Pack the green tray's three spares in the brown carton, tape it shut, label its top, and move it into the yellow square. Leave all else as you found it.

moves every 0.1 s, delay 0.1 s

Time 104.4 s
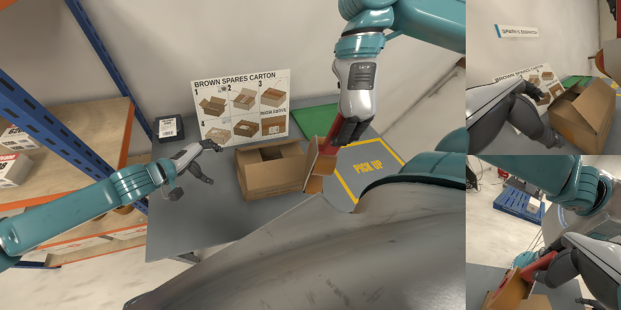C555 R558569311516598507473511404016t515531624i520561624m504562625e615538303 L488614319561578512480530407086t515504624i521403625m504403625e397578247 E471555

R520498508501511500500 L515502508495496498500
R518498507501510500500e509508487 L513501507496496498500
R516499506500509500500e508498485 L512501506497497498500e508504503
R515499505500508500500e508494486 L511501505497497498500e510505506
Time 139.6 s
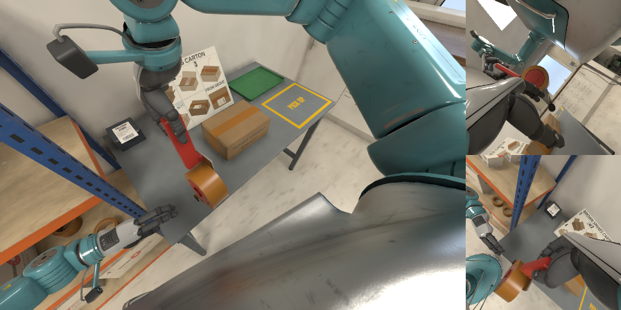C555 R472565306527591469440541569017t517531624i522563624m504563625e540522334 L452625280558565549437574475086t515504624i521403625m504402625e382580195 E471555

R482502514501516504500
R481504515501516504500
R481506516502517504500
R481507517502518505500
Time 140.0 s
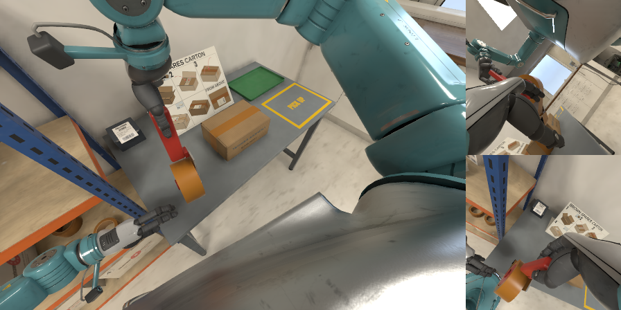C555 R464567312514593467456536583017t517531624i522562624m504563625e536523333 L452625280558565549437574475086t515504624i521403625m504402625e382580195 E471555

R481509519502519505500
R481510519502519505500
R482510518502518505500
R486509514501515504500
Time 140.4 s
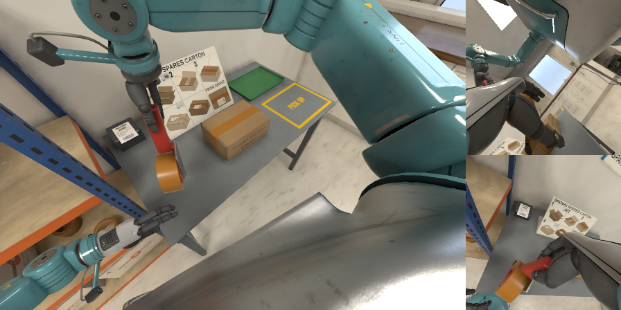C555 R455571320498595468479531593017t517531624i522562624m504563625e532525332 L452625280558565549437574475086t515504624i521403625m504402625e382580195 E471555

R489507511501511504500
R491506510501510503500
R491506510501510503500
R488508513501513504500e493502498
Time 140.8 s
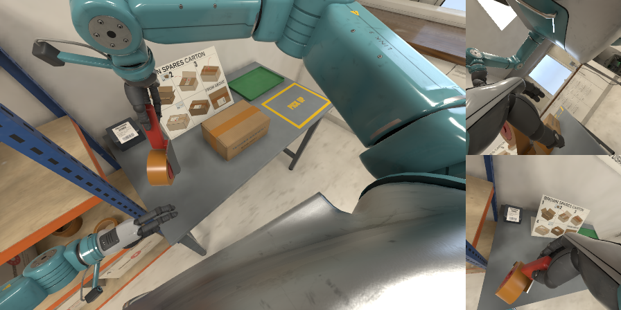C555 R450575325488595471493529595017t517531624i522562625m504563625e529528332 L452625280558565549437574475086t515504624i521403625m504402625e382580195 E471555

R485510516501516505500
R483512518502518505500
R483513517502518505500
R483512517502518505500
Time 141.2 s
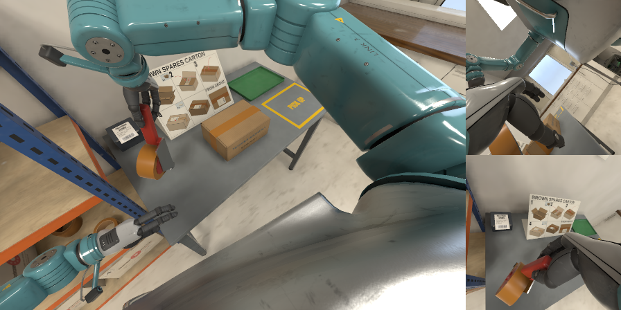C555 R442581333474594479518527595017t517531624i522562625m504563625e523530330 L452625280558565549437574475086t515504624i521403625m504402625e382580195 E471555

R483512517502518505500
R483512517502518505500
R484512517502518505500
R487509514502514505500
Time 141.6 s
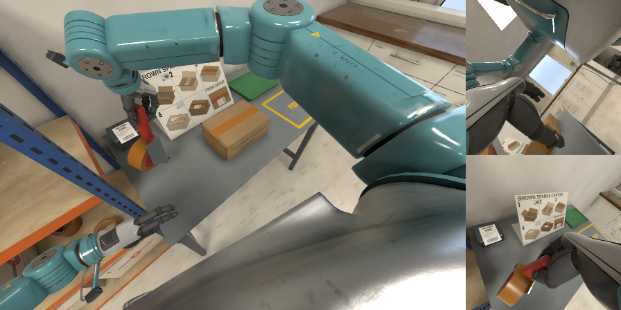C555 R435586340465593488538526589017t517531624i522562625m504563624e515535327 L452625280558565549437574475086t515504624i521403625m504402625e382580195 E471555

R490507510501511504500
R491505508501509503500
R492505507501508503500
R495503504501505502500
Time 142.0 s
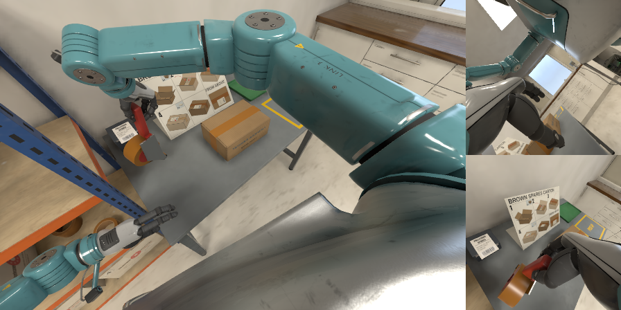C555 R431589344460591495549526583017t517531624i522562625m504563624e510537324 L452625280558565549437574475086t515504624i521403625m504402625e382580195 E471555

hold
hold
R501498500500500502500
hold
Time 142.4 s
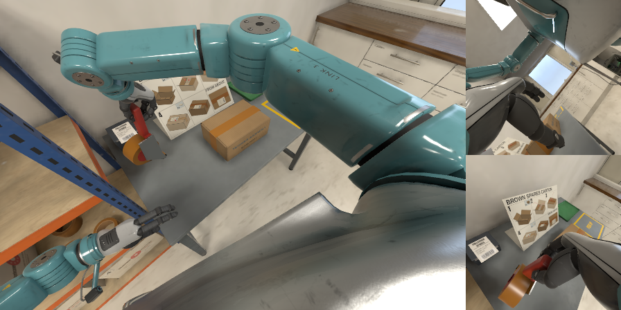C555 R430589345459591496551527582017t517531624i522562625m504563624e510538324 L452625280558565549437574475086t515504624i521403625m504402625e382580195 E471555

hold
hold
hold
R500498500
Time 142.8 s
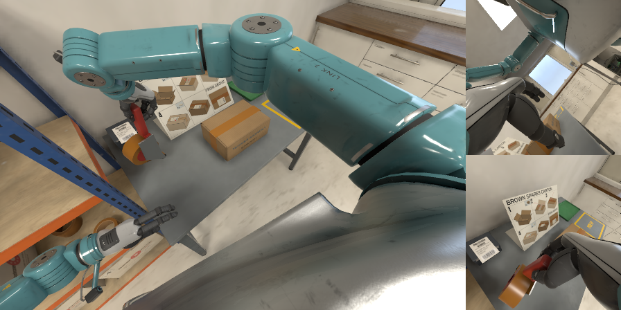C555 R430589345458591496551527582017t517531624i522562625m504563624e510538324 L452625280558565549437574475086t515504624i521403625m504402625e382580195 E471555

hold
hold
hold
R499509500503501503500e499502501
R497520502506502505500e500507501
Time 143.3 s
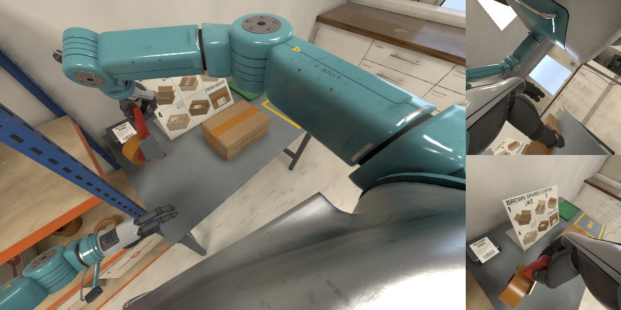C555 R430590345458591497551527582017t517531624i522562625m504563624e510538324 L452625280558565549437574475086t515504624i521403625m504402625e382580195 E471555

R497526503507502505500
R500525501507501505500
R512522491503499500500t502532486i498480492m501488495
R526517481499496494500
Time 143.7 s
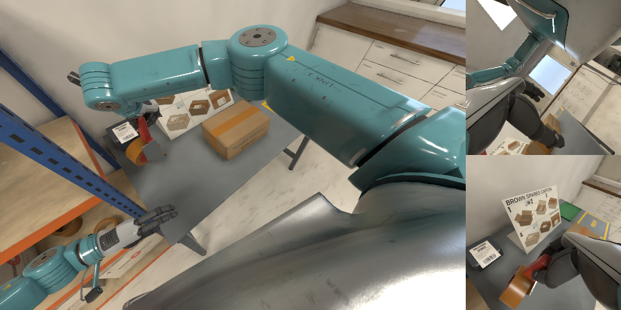C555 R429601345453588506551522583017t517531624i522562625m504563624e512543325 L452625280558565549437574475086t515504624i521403625m504402625e382580195 E471555

R532517477497495491500
R532520477496495490500e512503507
R531523477496495489500e509504505
R530527478496495489500e506509503
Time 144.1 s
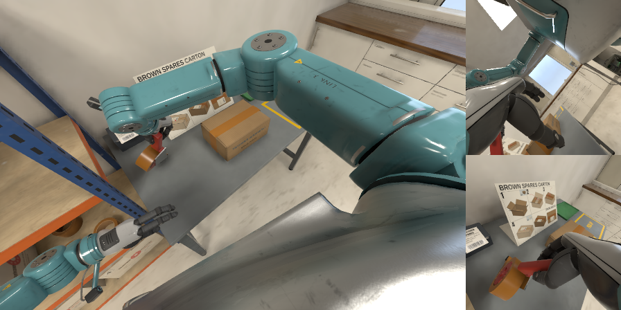C555 R442608336464593501547518586017t513530624i521561624m506564625e517545328 L452625280558565549437574475086t515504624i521403625m504402625e382580195 E471555

R528531479495496489500t507533486i498482493m500488495e503514501
R526534480495497488500e501515499
R523536482495497488500e498517497
R521536483495498489500e495519495
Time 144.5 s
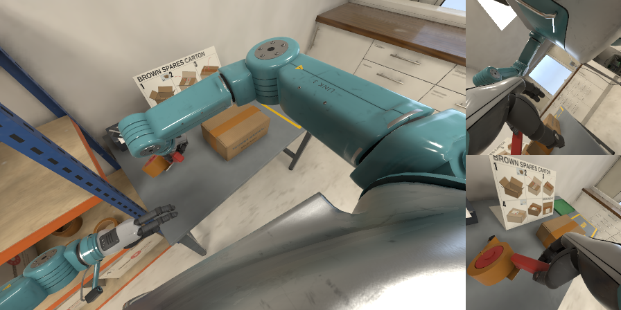C555 R455621327479598495545514588017t514530624i519562624m506562625e518550328 L452625280558565549437574475086t515504624i521403625m504402625e382580195 E471555

R519537484495499489500t507534485i501483494m499491496e495520494
R517537486495499489500e493521492
R513537489496499490500e492521490
R510535491496500491500e492520489
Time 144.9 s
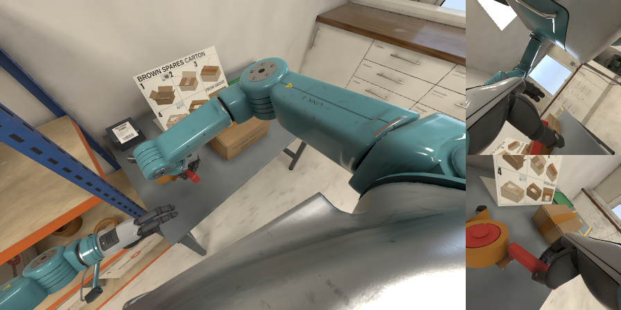C555 R463637321495599490546512588016t516530624i519562624m505561624e516559325 L452625280558565549437574475086t515504624i521403625m504402625e382580195 E471555

R509533493495501492500e492520489
R507532493495501493500
R506531494495501493500i501481493m500491496
R505527495496501494500
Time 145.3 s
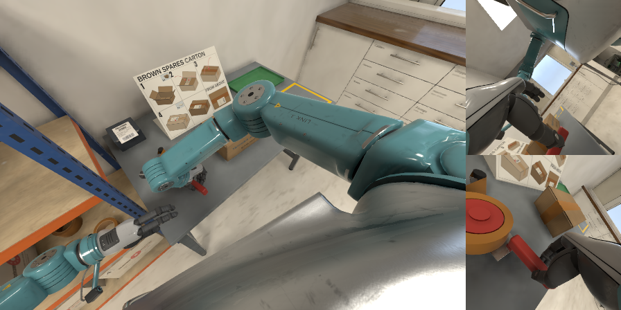C555 R467651317506599484548511587016t517531624i519562625m505561624e512568319 L452625280558565549437574475086t515504624i521403625m504402625e382580195 E471555

R503516497497500496500
Rt502532486i499480492
hold
hold
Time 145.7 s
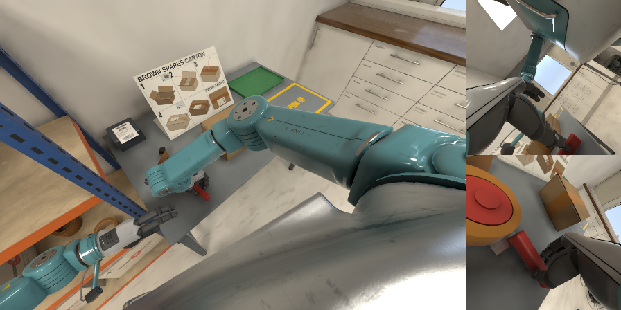C555 R468657316511598481549511586016t518531624i521562625m505561624e511571318 L452625280558565549437574475086t515504624i521403625m504402625e382580195 E471555

R500502500t500517494i499489496m500496498
Rt501500500i501500500m500499500
Rt500499500i501501500m500501500
Rt500499500i501502500m500502500
Rt500499500i500502500m500503500
Rt500498500i500502500m500503500
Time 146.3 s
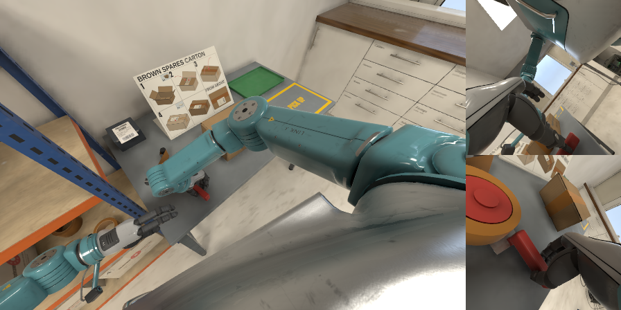C555 R468657316511597481549512586021t518528624i522565625m505563624e511571317 L452625280558565549437574475086t515504624i521403625m504402625e382580195 E471555

Rt499491499i499509500m500508500
Rt498489500i500511501m500512501
Rt498492500i500508500
Ri500503500m499505500
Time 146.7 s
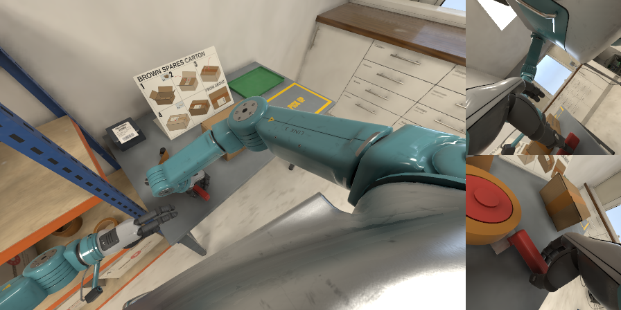C555 R468657316511597481549512586039t517519624i521575625m505573625e511571317 L452625280558565549437574475086t515504624i521403625m504402625e382580195 E471555

Rt499499500m499502500
hold
Rt499500500
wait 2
R500478500
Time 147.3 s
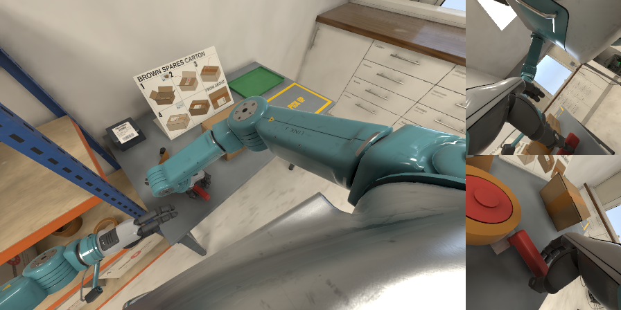C555 R468657316511597481549512586044t515517624i521576625m504576625e511571317 L452625280558565549437574475086t515504624i521403625m504402625e382580195 E471555

R501456500
R502446502501498501500
R504447503500495502500
R506447506500491504500
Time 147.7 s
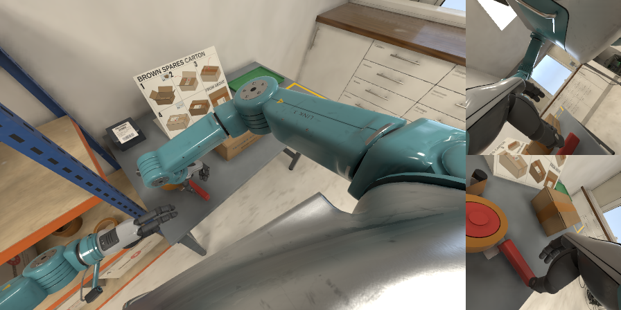C555 R469637317509598482546512588044t515517624i521576625m504576625e516560325 L452625280558565549437574475086t515504624i521403625m504402625e382580195 E471555

R508448508500488505500
R511450511500487506500e528464518
R513453513500487506500
R517457518500487506500
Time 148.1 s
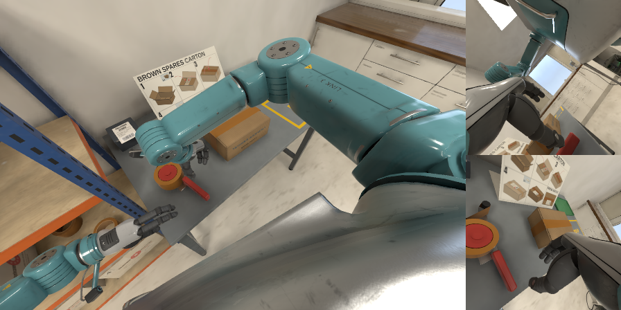C555 R473615321504599484527515595044t515517624i521576625m504576625e528545333 L452625280558565549437574475086t515504624i521403625m504402625e382580195 E471555

R521460522500487506500
R525464527500487507500
R528468530501487507500
R531470532501487506500e561482498
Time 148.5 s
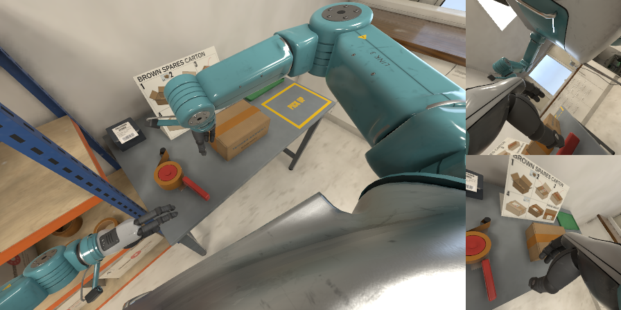C555 R483600332497599485507515599044t515517624i521576625m504576625e552536337 L452625280558565549438574475086t515504624i521403625m504402625e382580195 E471555

R529473530500488506500
R518483519500493504500
R507494507
hold
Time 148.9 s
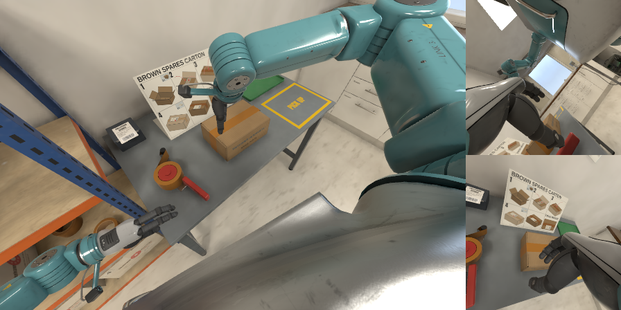C555 R491592341492599485495515599044t515517624i521576625m504576625e568533335 L452625280558565549437574475086t515504624i521403625m504402625e382580195 E471555

hold
B500499500
B502494500
B505485500
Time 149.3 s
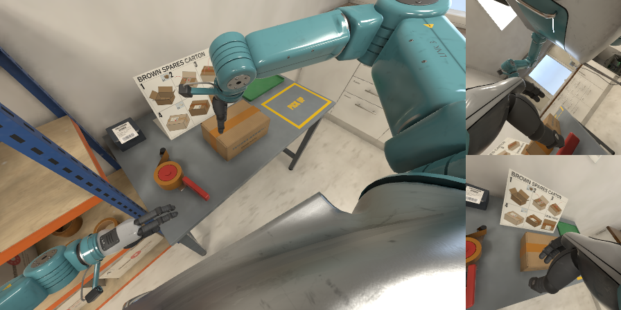C555 R491592341493599485495515599044t515517624i521576625m504576625e568533335 L452625280558565549438574475086t515504624i521403625m504402625e382580195 E471555

B508474500
B511464500
B514455500
B516448500
